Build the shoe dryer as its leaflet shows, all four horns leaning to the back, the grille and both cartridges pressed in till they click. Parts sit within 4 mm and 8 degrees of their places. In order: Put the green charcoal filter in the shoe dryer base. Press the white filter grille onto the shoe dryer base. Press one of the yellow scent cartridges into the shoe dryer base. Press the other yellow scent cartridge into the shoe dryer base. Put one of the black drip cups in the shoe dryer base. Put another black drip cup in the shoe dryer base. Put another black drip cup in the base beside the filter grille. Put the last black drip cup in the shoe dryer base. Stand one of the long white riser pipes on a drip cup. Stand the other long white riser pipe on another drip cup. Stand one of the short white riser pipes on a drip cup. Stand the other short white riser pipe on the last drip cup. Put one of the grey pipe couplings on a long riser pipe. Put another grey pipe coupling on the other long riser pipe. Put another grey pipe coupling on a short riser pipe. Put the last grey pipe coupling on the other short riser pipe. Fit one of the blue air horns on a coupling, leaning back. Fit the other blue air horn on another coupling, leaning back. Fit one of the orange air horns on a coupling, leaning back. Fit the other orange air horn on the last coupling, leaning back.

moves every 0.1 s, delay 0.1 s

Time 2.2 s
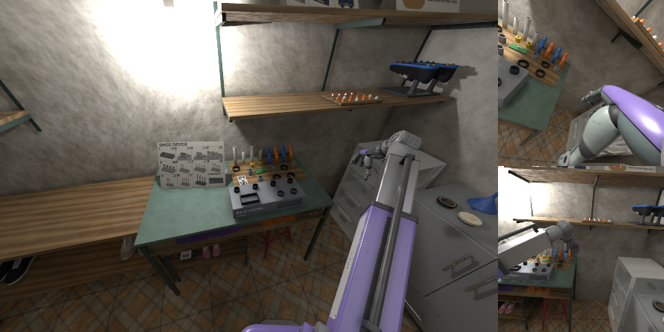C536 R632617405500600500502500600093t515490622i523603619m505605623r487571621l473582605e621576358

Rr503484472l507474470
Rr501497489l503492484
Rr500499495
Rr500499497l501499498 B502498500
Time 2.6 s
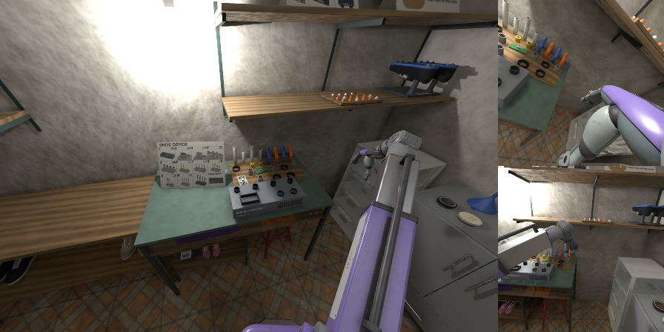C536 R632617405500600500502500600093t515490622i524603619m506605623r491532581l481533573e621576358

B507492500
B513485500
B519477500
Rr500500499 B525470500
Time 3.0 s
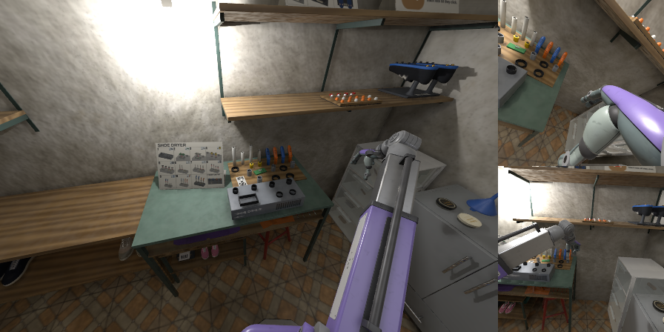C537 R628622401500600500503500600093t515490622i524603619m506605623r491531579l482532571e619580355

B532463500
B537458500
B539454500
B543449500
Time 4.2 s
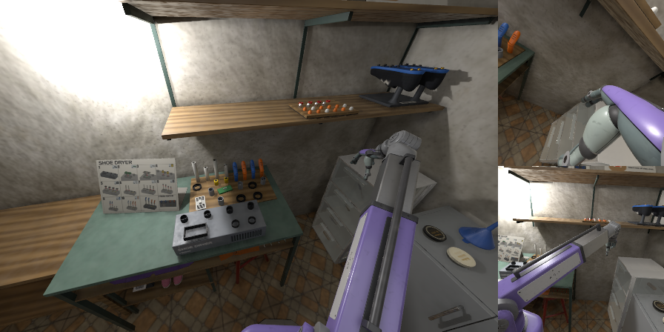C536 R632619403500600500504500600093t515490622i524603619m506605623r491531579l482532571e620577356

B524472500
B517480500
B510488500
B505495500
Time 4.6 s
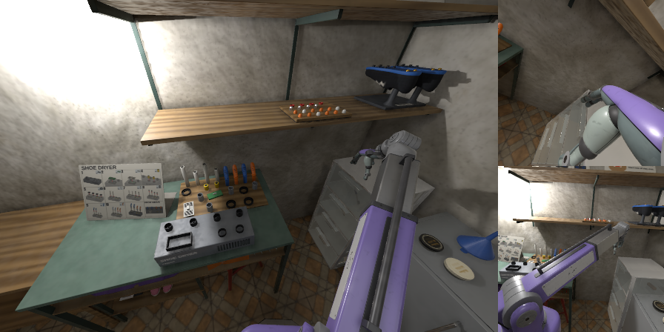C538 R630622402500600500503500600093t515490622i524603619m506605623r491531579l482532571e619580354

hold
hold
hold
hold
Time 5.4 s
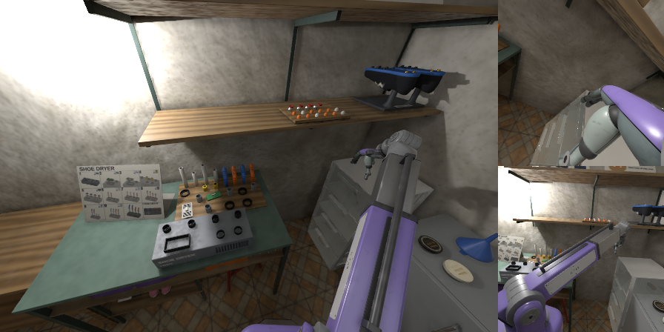C537 R624619401500600500503500600093t515490622i524603619m506605623r491531579l482532571e613578354

R500474499e500475500
R500471499e500472500
R500471499e500472500
R499476500e500476500
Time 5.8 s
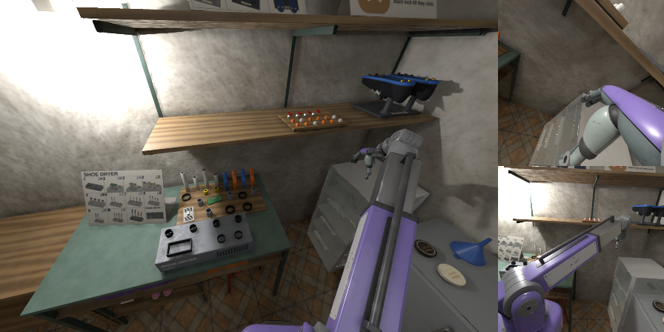C536 R628618402500600500503500600093t515490622i524603619m506605623r491531579l482532571e617578355

R499477500e500477500
R500476499e500477500
R500476499e500477500
R500477499e500478500
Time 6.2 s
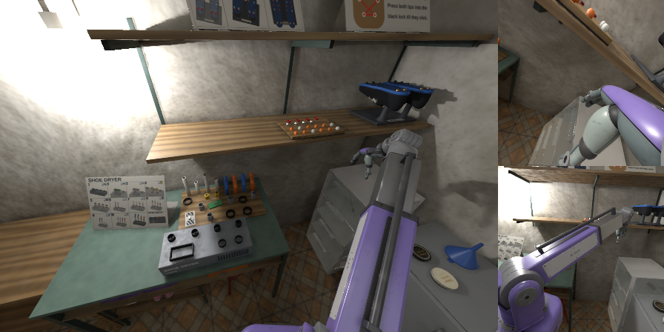C537 R628615407500600500502500600093t515490622i524603619m506605623r491531579l482532571e618575360

R500478499e500479500
R500479499e500480500
R500481499e500481500
R500482500e499481500
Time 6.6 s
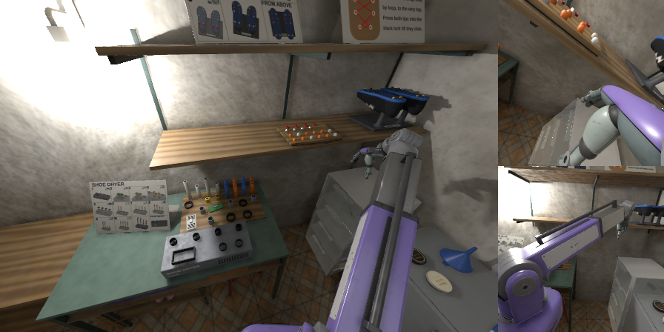C537 R630617402500600500503500600093t515490622i524603619m506605623r491531579l482532571e619576355

R500486499e500485500
R499492499
hold
hold
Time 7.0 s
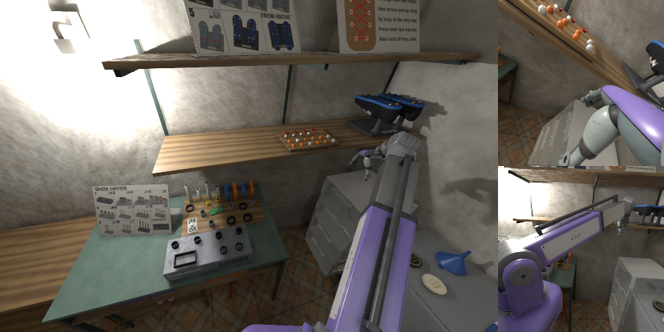C537 R632619397500600500503500600093t515490622i524603619m506605623r491531579l482532571e621577350

hold
hold
R490504501500499500500t500501500m500499500
R478510502500498500500t500504500i500497501m500496500
R465517504500498500500t500508500i500494502m500493500
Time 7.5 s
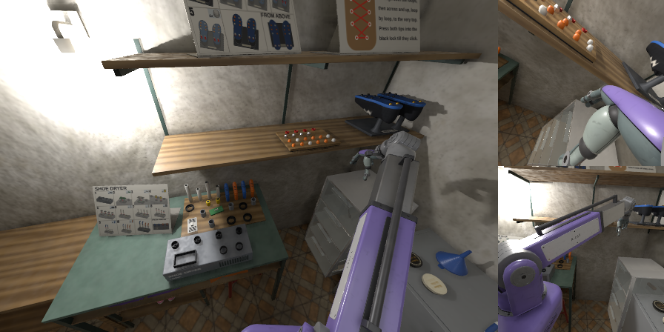C537 R630619398500600500503500600093t515490622i524603619m506605623r491531579l482532571e620577350

R456521505500497500500t500510500i500491503m500490500
R451524506500496500500t500511500i500492502m500489500
R450525506500496500500t500511500i500491502m500489500
R450524506500496500500t500511500i500491501m500489500
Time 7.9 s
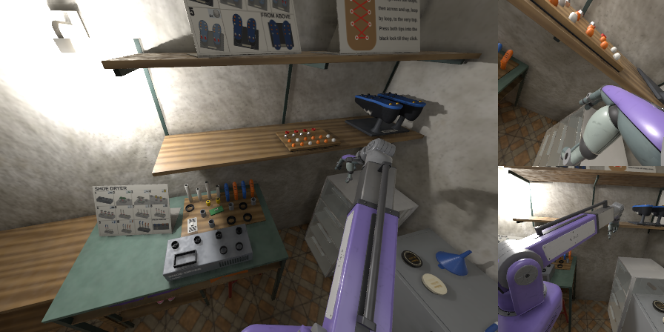C537 R614628400500600500498500600079t515501622i524595622m506595623r491531579l482532571e606585351

R450524506500496501500t500510500i500490501m500489500
R451524506501496501500t500507500i500489500m500489500
R451525506501497501500t500505500i500489500m500489500
R451525505500497500500t500505500i500489500m500489500
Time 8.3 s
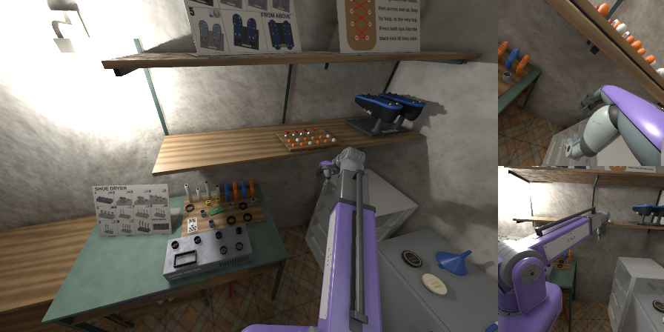C537 R595637402500600499493501600056t515512622i524584623m506582623r491531579l482532571e589594353

R451525505500496500500t500505500i500489500m500489500
R450524506500495500500t500507500i500489500m500489500
R451524506500496501500t500507500i500494500m500495500
R451525506501496501500t500508500i500494500m500496500
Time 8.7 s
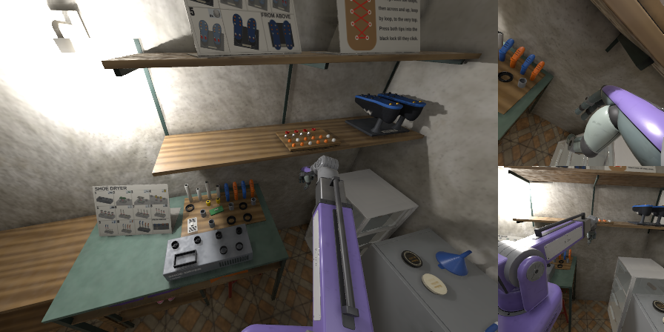C537 R572650405501600499487501599034t515519622i524569623m506567623r491531579l482532571e573604354

R451526506501496501500t500509500
R451525506500496501500t500505500
R452524506500496500500t500506500
R451525506500496500500t500506498i499497499m500497499r500500498l501500499
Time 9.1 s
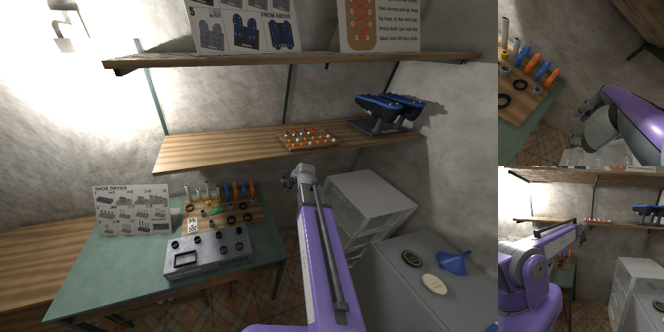C537 R551661408500600500482500598020t515528622i524563623m506563623r491531579l482532571e558612357

R451525506501496501500t500503500i499500500m501500500r500500499l500501500
R451525506501496501500i500501500m500501500
R451524505500496501500
R450524506500496501500
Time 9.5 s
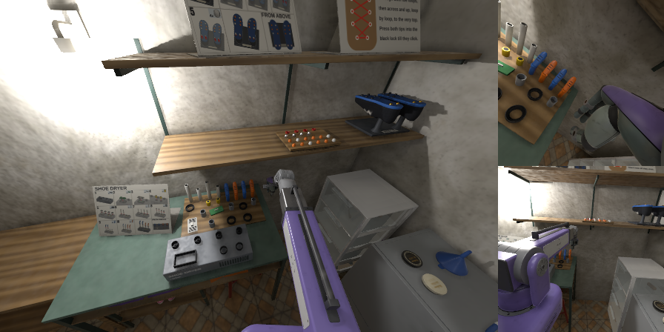C537 R533670411500600500477500597014t515533622i523562623m506562623r491532578l482532570e542621360

R452525506500496501500
R452525506501496500500
R452525505501496500500
R451525505500496501500
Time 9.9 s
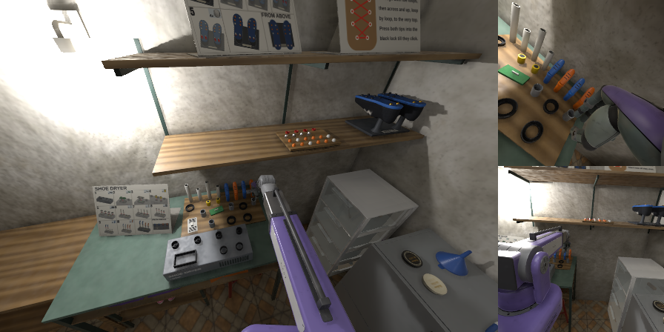C537 R510682414501600500471500596016t515532622i524563623m506563623r491532578l481532570e526630364

R452524506500496501500
R452525506500496501500
R452524506501496501500
R452525506501496501500
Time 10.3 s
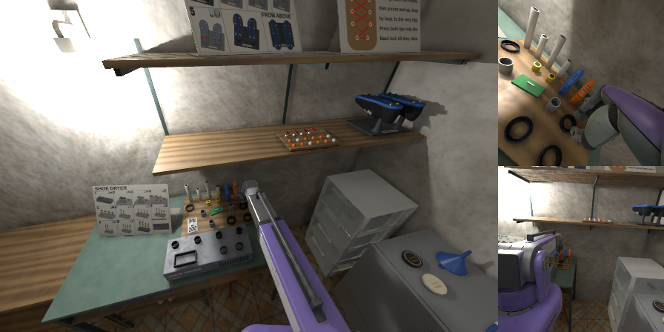C537 R492692416501600500466501594016t515532622i524563623m506563623r491532578l481532570e510640368

R452524506500496501500
R451525506500496500500
R453524506501496500500
R455523505501496501500
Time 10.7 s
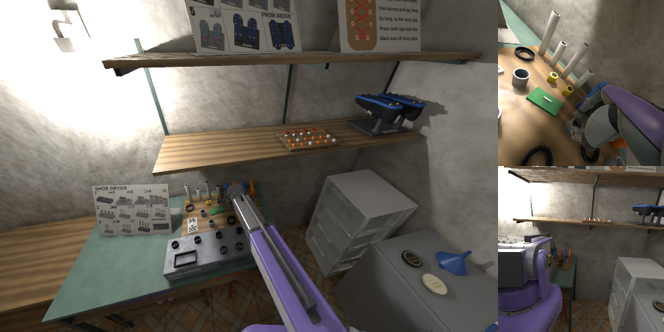C537 R469704419501600500460501592016t515532622i524563623m506563623r491532578l481532570e493649373

R460520505500497501500
R470514503500498501500
R480509502
R491504501
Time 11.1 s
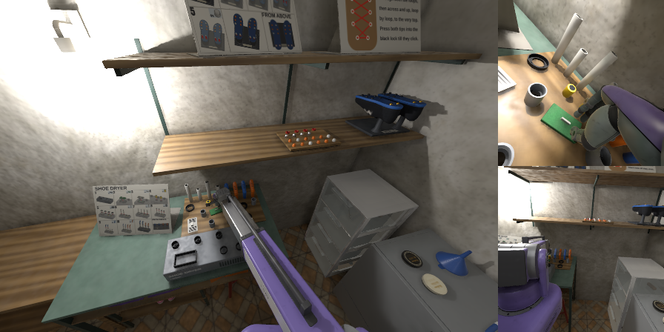C537 R452713422501600500456501590016t515532622i524563623m506563623r491532578l481532570e479657377

hold
R501498499
R501498499500499500500
hold
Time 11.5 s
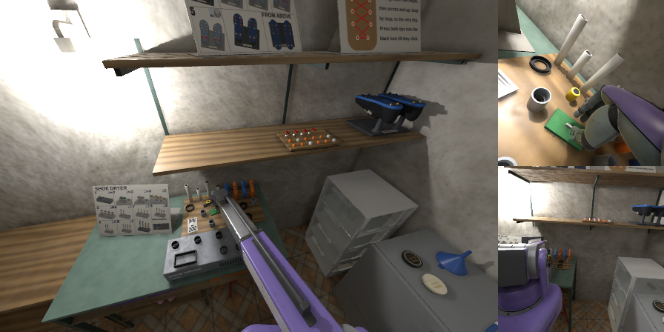C537 R449715422500600500456500590016t515532622i524563623m506563623r491532578l481532570e477658377

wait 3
R501498499
R502497499
hold
hold
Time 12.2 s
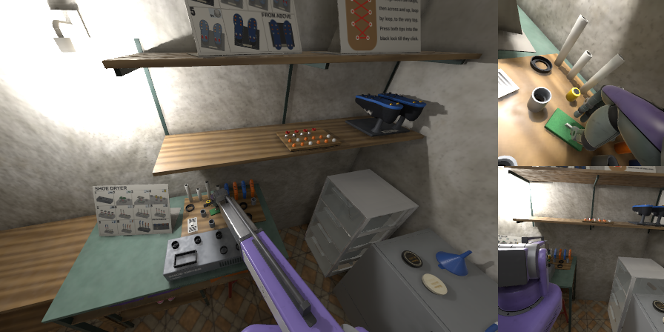C537 R449714422500600500455500589016t515532622i524563623m506563623r491532578l481532570e477658377

hold
R501503499t500501500
R501508498t500506498i500499500m500497499r500499499l501500500
R501511498t500501500i500500501m500498500r500499500
R501511499t500503499m500499500
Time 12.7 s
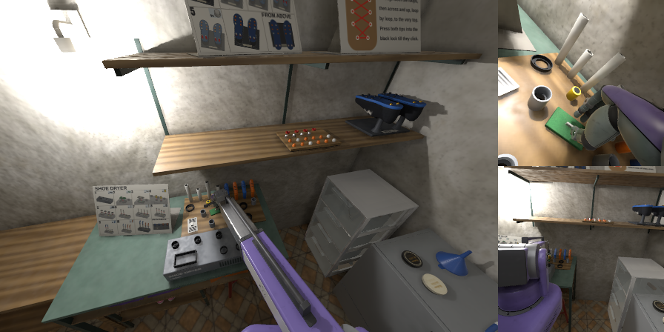C537 R450716422500600500455500589014t515534622i524563623m506563623r491532578l481532570e477660377

R501509499t500498501i500499500
R501506499r500500499
hold
Rt500499500
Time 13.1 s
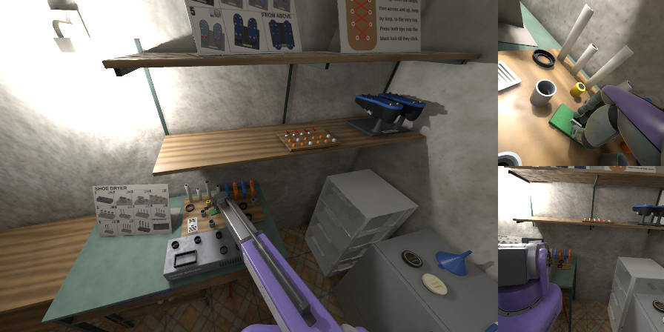C537 R450720422500600500455500589013t515534622i524562623m506562623r491531578l482532570e477663377

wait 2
Rt500503500i500496499m500497500
Rt500504500i500495499m500495500
Rt500504500
Rt500504500i500499500m500495500
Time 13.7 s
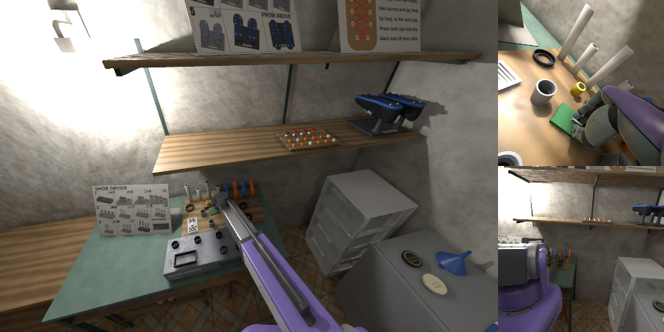C537 R450720422500600500455500589007t515537622i524558622m506558623r491531578l482532570e477663377

Rt500504500m500499500
Rt500504500
Rt500505500
Rt500502499i500498500m500497499
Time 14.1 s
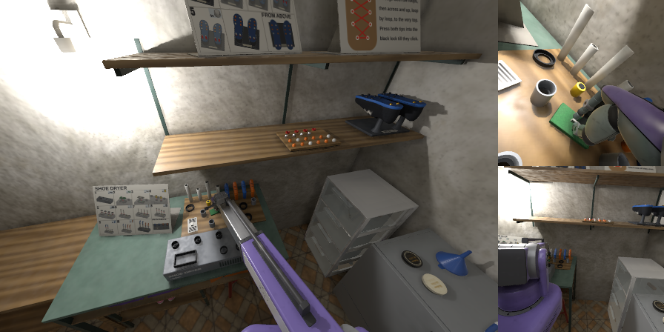C537 R450720422500600500455500589002t515540622i524558622m506558623r491531578l482532570e477663377

Rt500506497i499496499m500494498r500500497l501500498
Rt501509495i499494498m500492496r500499496l501499496
Rm500494497r500499496l502499496
Rt501510496m499494498r500499496l502499496
Rr500499496l502500496
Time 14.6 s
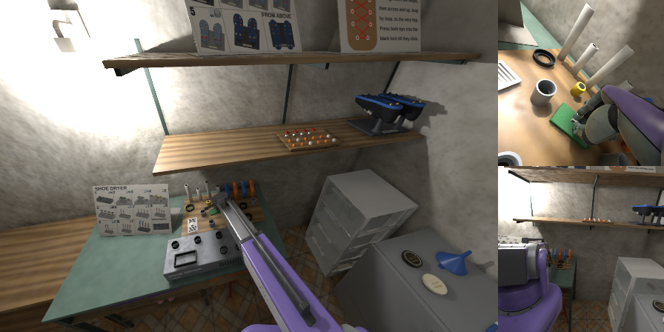C537 R450720422500600500455500589000t515541621i523556621m507555622r492530575l483531567e477663377

Rr500499496l501499496
Rr500499496l501499496
R500498500r500499496l500499496
R500495500
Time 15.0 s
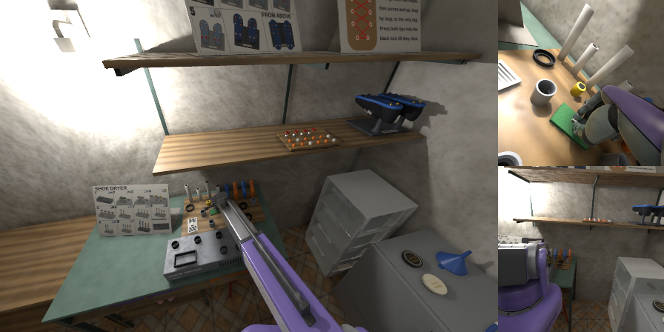C537 R450720422500600500455500589000t515541622i524556621m506555623r492529571l484530561e477663377

R501492499r500499496
R501489499r500500496l500501499
R501487499
R501487499
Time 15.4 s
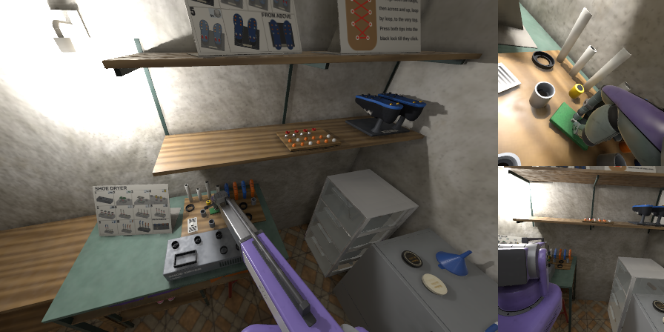C537 R449718422500600500455500589000t515541622i524556621m506555623r492528567l483530558e477661377

R501490499r500500497l500500499
hold
R501497500
hold
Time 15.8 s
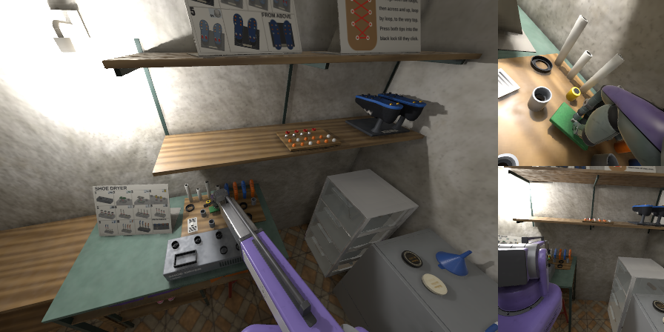C537 R449714422500600500455500589000t515541622i524556621m506555623r492528565l483531556e477658377

R501498499
R501495493501501500500
R502488484501502500500
R502480471500502500500
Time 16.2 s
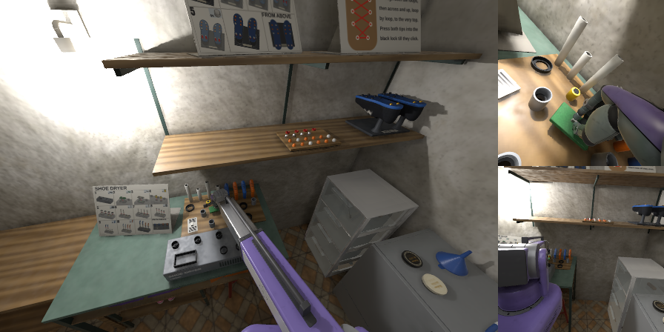C537 R450713420500600501456500590000t515541622i524556621m506555623r492528565l483531556e477658376

R499475459500503500500
R495474451500503500500
R490474448500503499500
R487476447500503499500
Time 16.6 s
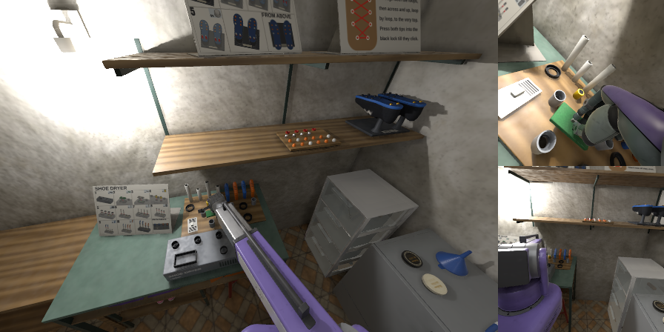C537 R449705406500600501459499591000t515541622i524556621m506555623r492528565l483531556e477650360

R485478447499503500500
R484479446499503500500
R483480446499503499500
R483483445499503499500
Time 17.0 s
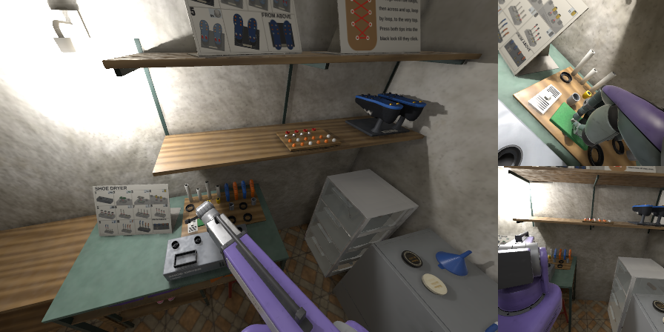C537 R442695381501600501464499593000t515541622i524556621m506555623r492528565l483531556e472642340

R483487444
R484492444500502500500
R484497443500502500500
R484502445499502500500
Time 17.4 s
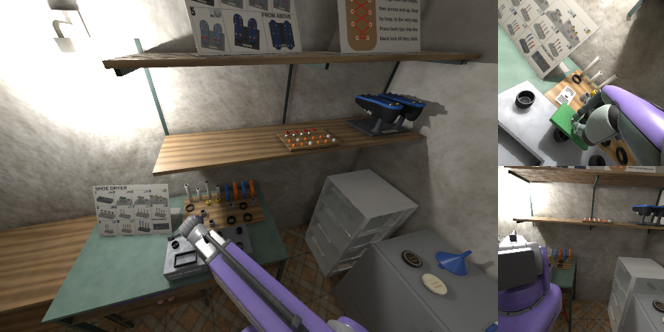C537 R435690359502600502467499594000t515541622i524556621m506555623r492528565l483531556e467637319

R485506449499502499500
R488508458499502499500
R492507469
R496505482
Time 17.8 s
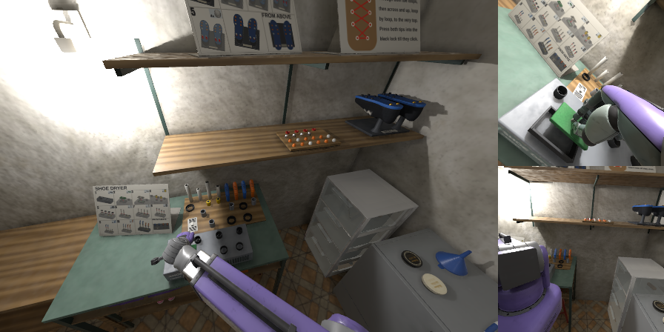C537 R429693340502600501470500595000t515541622i524556621m506555623r492528565l483531556e462638301

R498502492t500509496m500494497r500501498
hold
hold
hold
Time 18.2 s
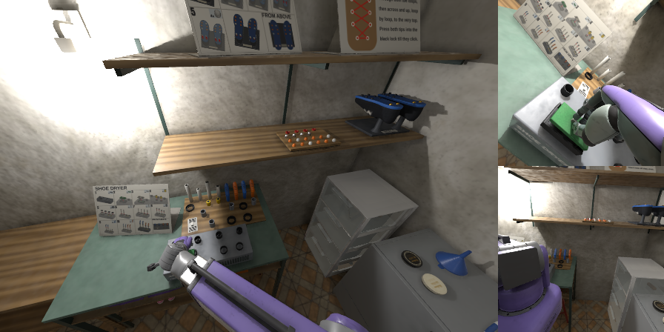C537 R428694336503600501470500595000t515541621i524556621m506555623r492529564l483531556e461639298

hold
hold
R501500500
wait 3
R501503501
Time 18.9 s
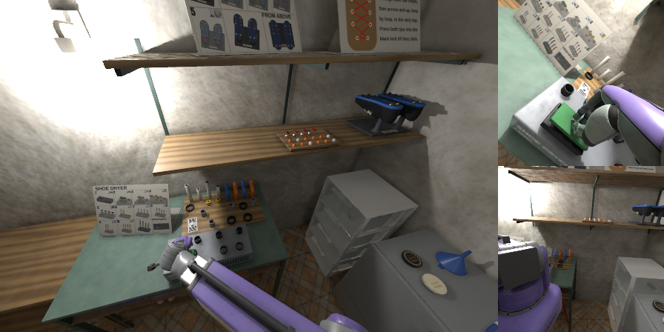C537 R428694336503600500470500595000t515540621i524556621m506555623r492529564l483531556e461639298

R501506501500499500500
R501507501
R501506500
hold
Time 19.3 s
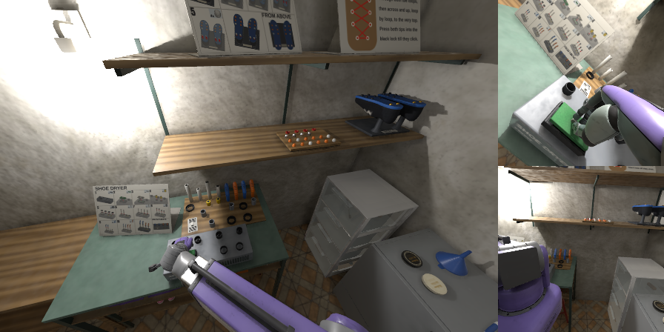C537 R428697337503600500469500595000t515540621i524556621m506555623r492529564l483531556e461641298

R501501500
hold
hold
R501504500
R501509500
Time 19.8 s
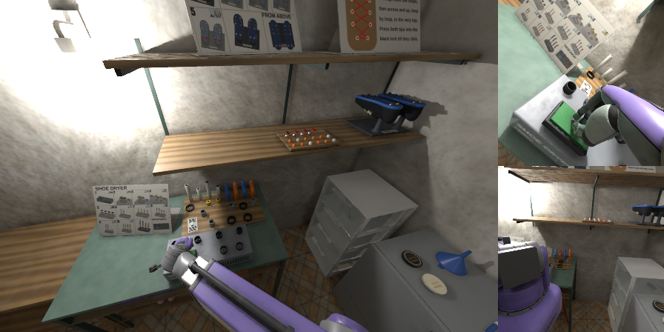C537 R428698337503600500469500595000t515540621i524556621m506555623r492529564l483531556e461642298

R501511500
R501509500
R501505500
hold
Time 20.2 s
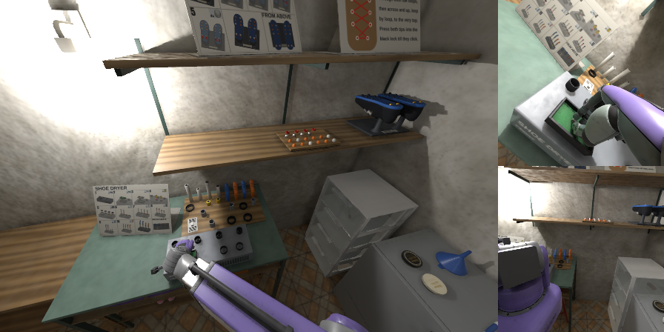C537 R429702337503600501469500595000t515541621i524556621m506555623r492529564l483531556e461645298

hold
Rt500505499i500498500m500497499
Rt500500501i500501500m500499500r500500499
Rt500499500m500501500r500500499
Ri500501500r499500500
Rt500498500i500501500m500501500r499500500
Rt500498500i500501500m500502500r500500499
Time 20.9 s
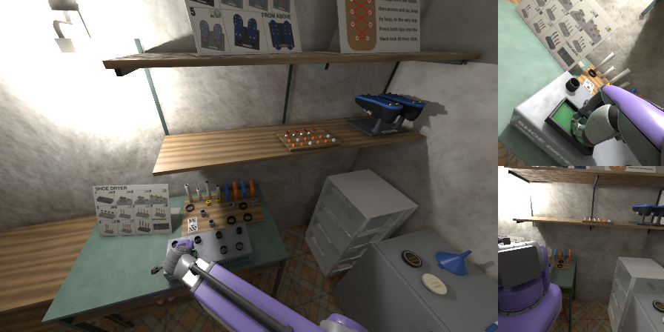C537 R425702342503600500469500595002t515540621i524558622m506556623r492529564l483531556e456646304

Rt500497500i500502500m500503500r501500500
Rt500497500i500501500
Rt500497500i500500499m500503500
Rt500497500i500498499
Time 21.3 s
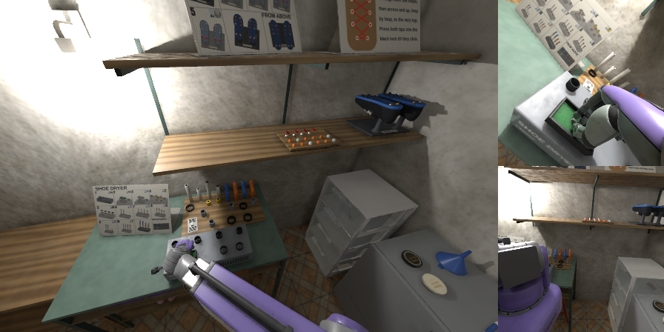C537 R425702342503600500469500595005t515538621i524559622m506558623r493529564l483531556e456646304

Ri500497499r499500499
Rt500497501i500497500
hold
hold
Rt500499501i499498500m500500501
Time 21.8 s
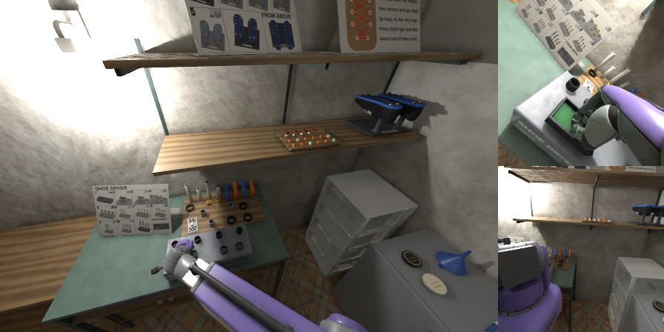C537 R428702337503600500469500595007t515536621i524556621m506559622r492529564l483531556e460646298

Rm500499500
Rt500501501i499497499m500498500
R501495500t500497501i500501500m500502500r500500501
R500487500t500490500i501510501m500509500r500501507l500500505
R500481504500497501500t500489500i501515501m500511500r500501506l500499507
